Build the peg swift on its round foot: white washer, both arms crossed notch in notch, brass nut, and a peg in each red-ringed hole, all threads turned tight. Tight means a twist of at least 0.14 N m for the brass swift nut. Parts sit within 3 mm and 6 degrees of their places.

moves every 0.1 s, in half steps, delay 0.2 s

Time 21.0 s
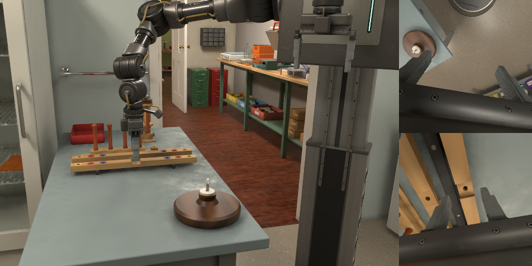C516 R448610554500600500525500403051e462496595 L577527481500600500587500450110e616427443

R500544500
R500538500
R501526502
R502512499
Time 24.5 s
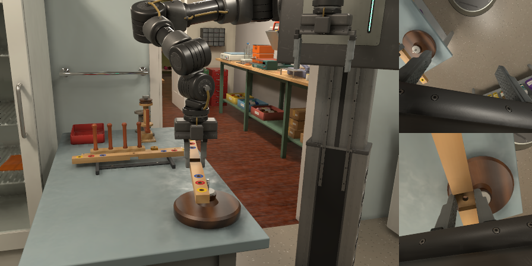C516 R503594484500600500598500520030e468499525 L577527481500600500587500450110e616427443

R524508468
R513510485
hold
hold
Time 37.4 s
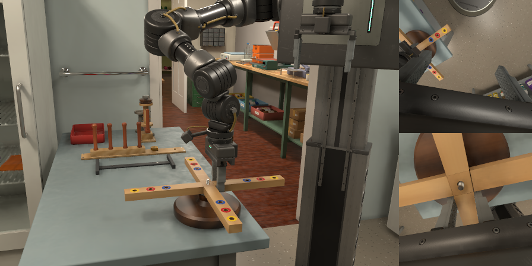C516 R515606478500600500475500597029e477507514 L577527481500600500587500450110e616427443

hold
hold
R500500500500500500512
hold
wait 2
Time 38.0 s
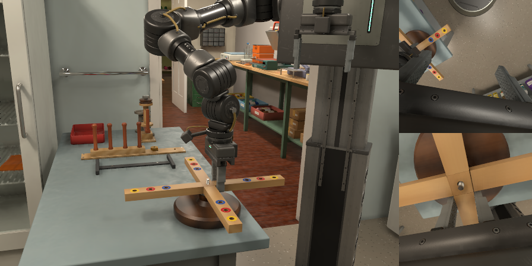C516 R515606478500600500475500597029e477507514 L577527481500600500587500450110e616427443

hold
R501488502
R501472502
R493446517
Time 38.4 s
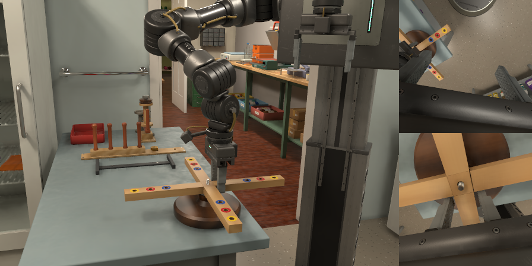C516 R515606478500600500475500597041e476507514 L577527481500600500587500450110e616427443

R480428541500500500505
R463438579500504500500
R451468607500508500500
R441496628500510500500
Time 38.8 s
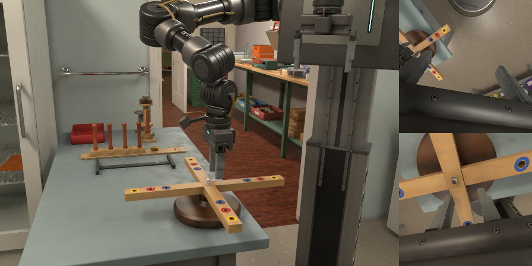C516 R512594485500600500475500597046e470499520 L577528481500600500587500450110e616427443

R438510631500510500500e448496633
R438514631500508500500
R440516631502508499500
R440516631502508499500
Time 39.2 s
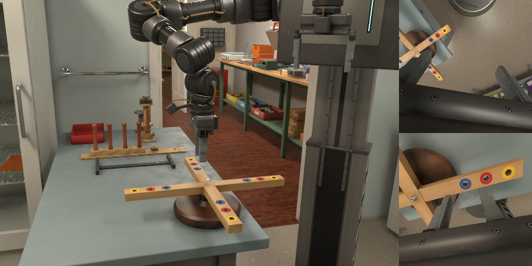C516 R501595509500600499482501598046e460498545 L577527481500600500587500450110e616427443

R440516631500508500500
R440516631500508500500
R440516631500508500500
R441514628500508500500
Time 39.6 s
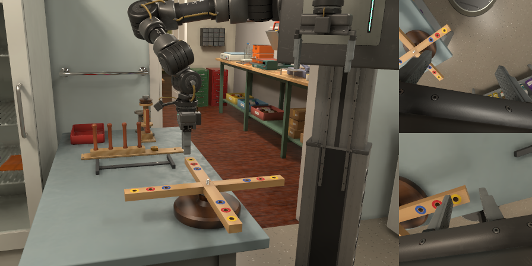C516 R490598534500600500487500599046e458497576 L577527481500600500587500450110e616427443

R440514631500508500500
R441514628500508500500
R439514629500508500500
R439514629500508500500
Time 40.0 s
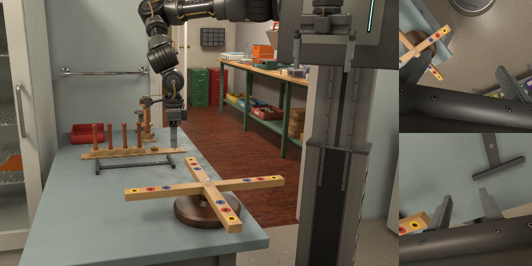C516 R479601559500600500492500600046e465491604 L577527481500600500587500450110e616427443

R441514628500508500500e547468584 Le500500500
R442518625501508502500e544474570
R444520620501510502500
R450526606500508500500
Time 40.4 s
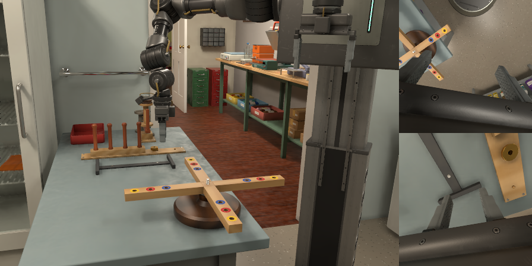C516 R467604583500600500497500600046e473485621 L577527481500600500587500450110e616427443

R462532584
R475532553
R487530524501500502500
R496520506
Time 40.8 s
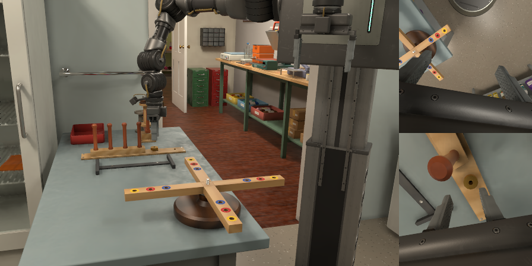C516 R459609600501600500501500600046e475484623 L577527481500600500587500450110e616427443

hold
hold
hold
hold
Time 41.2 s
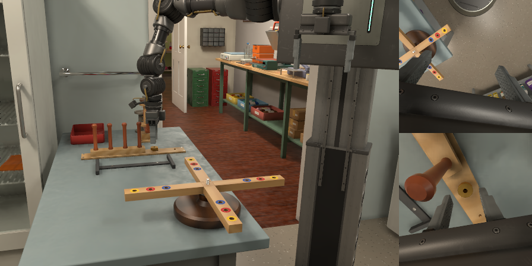C516 R459612601500600500501500600046e474485622 L577527481500600500587500450110e616427443

R499510498
R501520497e483508479
R501532497e477514467
R502536499e478520464
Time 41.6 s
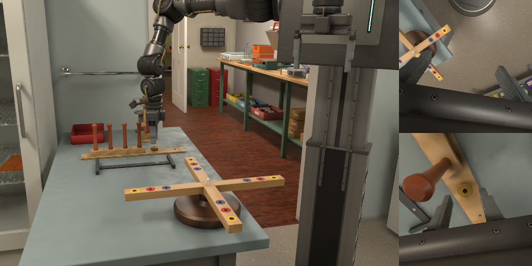C516 R459613601500600500501500600046e473485620 L577527481500600500587500450110e616427443

R500532500
R500522500
R500510500
hold
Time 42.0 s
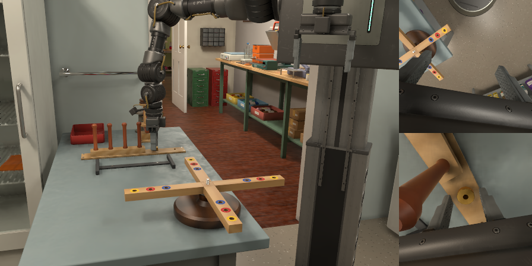C516 R459619601500600500501500600046e470489614 L577527481500600500587500450110e616427443

hold
R500498500500500500460
R500500500500500500460
R500500500500500500460
R500500500500500500460
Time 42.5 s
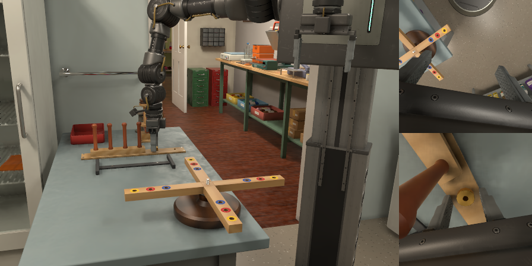C516 R459620601500600500501500600041e469489614 L577527481500600500587500450110e616427443

hold
hold
R500496500
R500484500
R502466495
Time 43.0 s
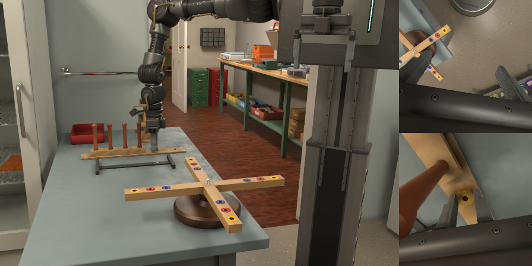C516 R459620601500600500501500600027e469489614 L577527481500600500587500450110e616427443

R513444471
R521428449500494500500
R529440432500466500500
R530460427500434500500
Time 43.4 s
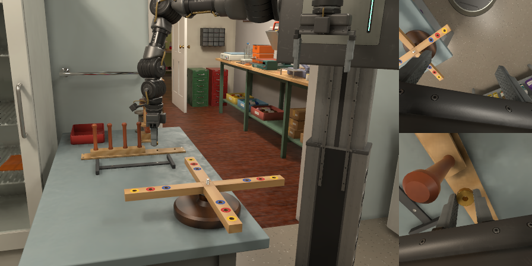C516 R461610596500600500500500600027e473484620 L577527481500600500587500450110e616427443

R538480410500412500500
R543484389499408498500
R549484375501408497500
R550482372502410499500
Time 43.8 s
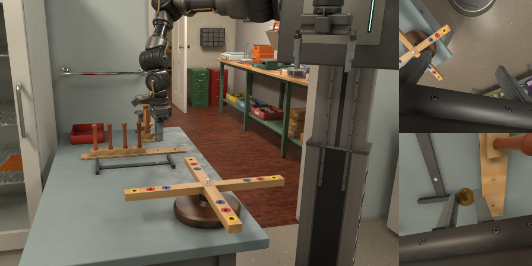C516 R468604579500600500452500588027e471485617 L577527481500600500587500450110e616427443

R552482371500410500500
R552484371500412500500
R554484370500412500500
R550484372500412500500
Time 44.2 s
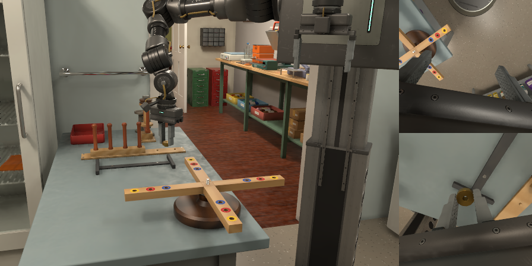C516 R477601555500600500411500545027e464493602 L577527481500600500587500450110e616427443

R550484372500412500500e474534368
R552484371500412500500
R554482370500412500500
R553482373500412500500
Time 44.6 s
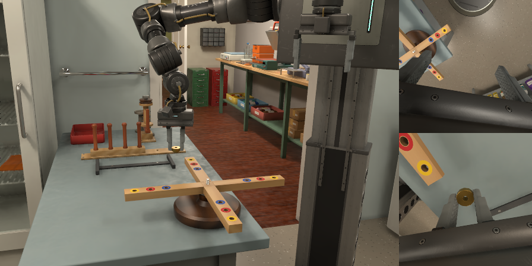C516 R487598531500600500401500488027e459500577 L577527481500600500587500450110e616427443

R552482371500412500500
R551484374500412500500e522490348
R551484374500412500500e530476351
R548484377500408500500e537474363
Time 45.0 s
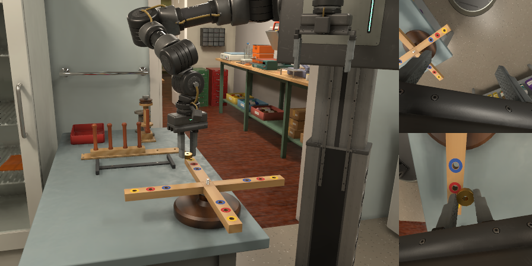C516 R497595506500600500424500435027e461503549 L577527481500600500587500450110e616427443

R543486398500408500500
R533490423500412500500
R526496436498440501500
R523500439
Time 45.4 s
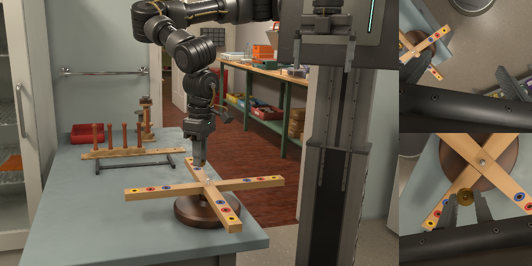C516 R505592486500600501474500403027e467499526 L577528480500600500587500450110e616427443

R519506453
R512510470499500498500
R505510488
R503504496
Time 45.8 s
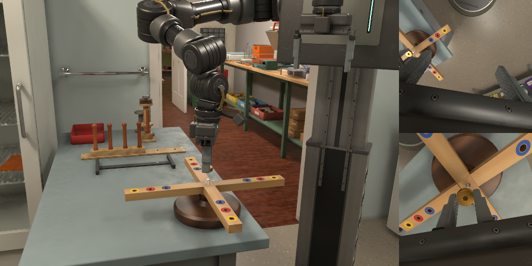C516 R508593477500600500485500401027e472500518 L577527481500600500587500450110e616427443

hold
hold
hold
R500502500
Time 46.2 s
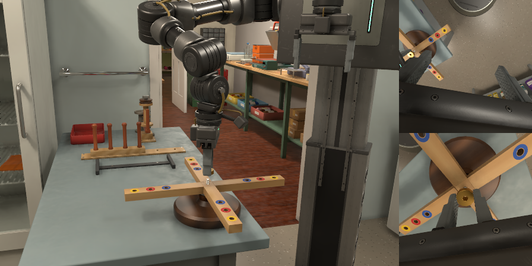C516 R508594476500600499486500401027e472500518 L577527481500600500587500450110e616427443

R498506501
R496510502
R498510501
R500510500
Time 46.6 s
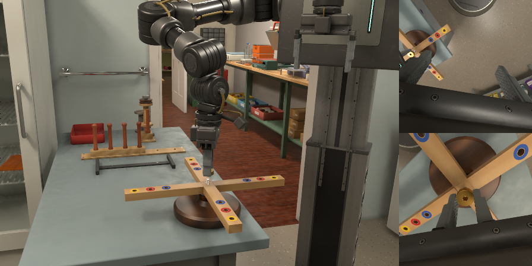C516 R508595476500600500486500401027e472501518 L577527481500600500587500450110e616427443

R502510499
R500510500
R500510500
R500510500
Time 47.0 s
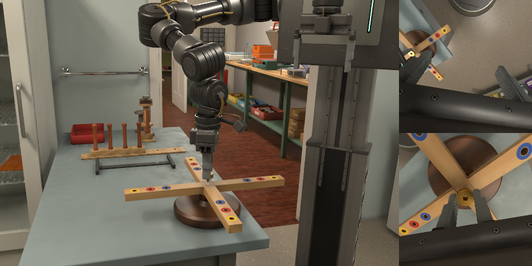C516 R508597476500600500486500401027e472502518 L577527481500600500587500450110e616427443

R500510500
R501508502
R500504500501500502500
R500500500500500500500
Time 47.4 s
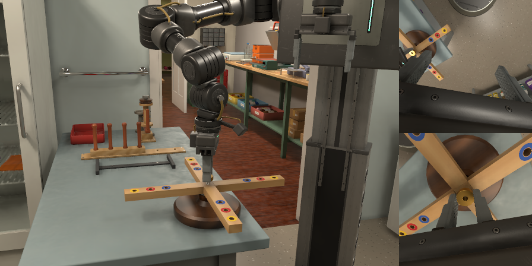C516 R508599477501600500486500401027e473503518 L577527481500600500587500450110e616427443

hold
R500500500500500500500
hold
hold
hold
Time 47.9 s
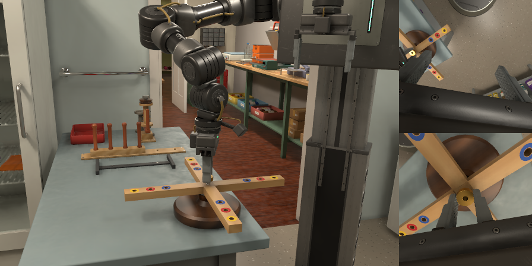C516 R508599477500600500486500401027e473503518 L577527481500600500587500450110e616427443

R500500500500548500500
R500500500500596500500
R501500502500626500500e500500500
R501500502500628500500
R500500500500630500500e500500500
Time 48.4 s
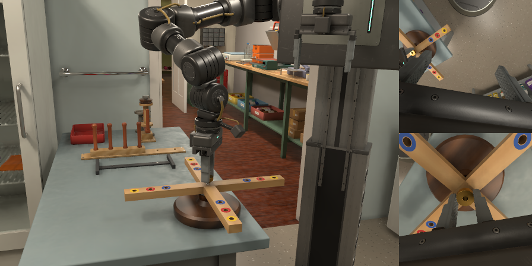C516 R508599477500600500449500414027e473505519 L577527481500600500587500450110e616427443

R500500500500632500500e501498497
R500500500500632500500
R500500500500632500500
R500500500500632500500e502502499
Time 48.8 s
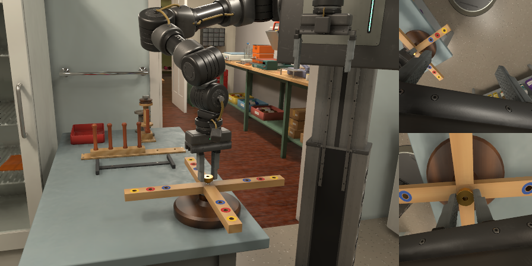C516 R508599477500600500402500481027e473504518 L577527481500600500587500450110e616427443

R500500500500632500500e501494497
R500500500500632500500
R500500500500632500500e501498497
R500500500500632500500
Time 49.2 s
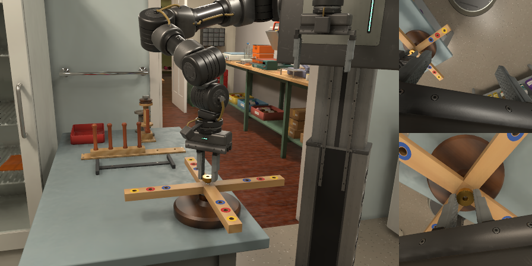C516 R509599477500600500422500562027e473505519 L577527481500600500587500450110e616427443

R500500500500632500500e501498497
R500500500500630500500e499494498
R500500500500630500500
R500500500500630500500e500500500
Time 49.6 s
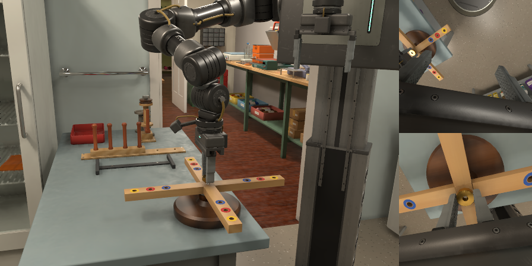C516 R509599476500600500497500600027e473505518 L577527481500600500587500450110e616427443

R500500500500632500500e498496501
R498500501500632500500
R498500501500632500500e499504503
R498500501500632500500e498498501
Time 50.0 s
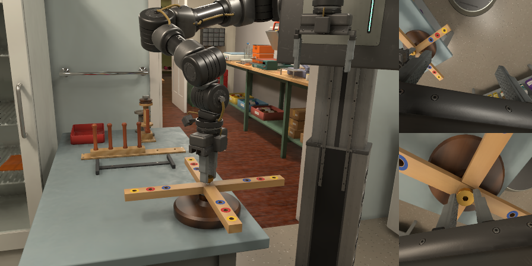C516 R509599476500600500573500568027e473505518 L577527481500600500587500450110e616427443

R498500501500630500500
R498500501500632500500e500508504
R498500501500624500500
R500500500500584500500
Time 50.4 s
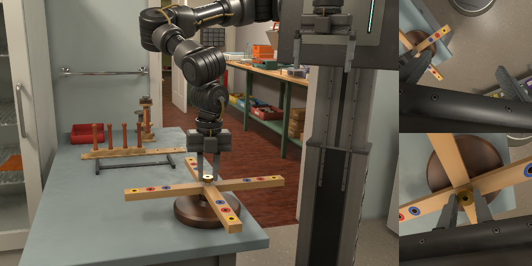C516 R508599476500600500599500489027e473506519 L577527481500600500587500450110e616427443

R500500500500538500500
hold
hold
R500500500500500500511
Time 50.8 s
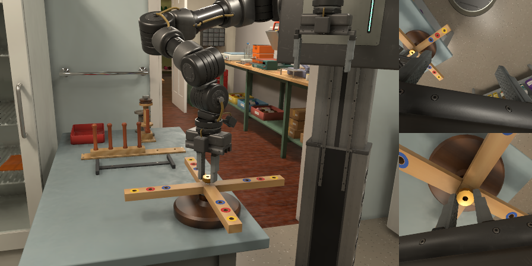C516 R508599476500600500583500444027e473507519 L577527481500600500587500450110e616427443

hold
hold
hold
R500500500500492500500
R501500502500454500500
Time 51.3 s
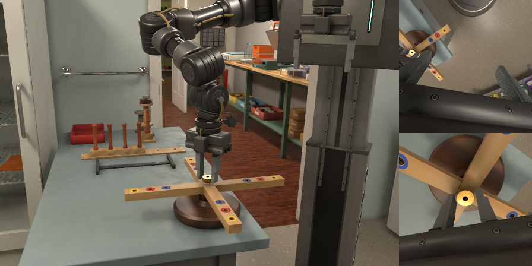C516 R508599476500600500583500444038e473507519 L577527481500600500587500450110e616427443

R501500502500410500500
R500500500500380500500e498478492
R500500500500372500500
R500498500500370500500
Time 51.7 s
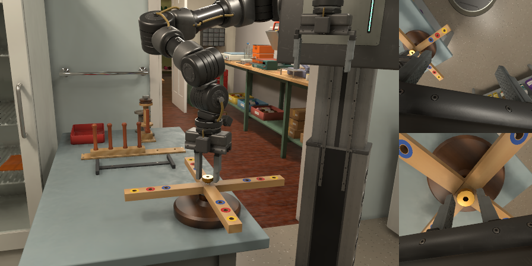C516 R508599477500600500598500478038e473506519 L577527481500600500587500450110e616427443

R502500499500372500500e500478491
R500500500500370500500
R500500500500370500500
R501498502500372500500
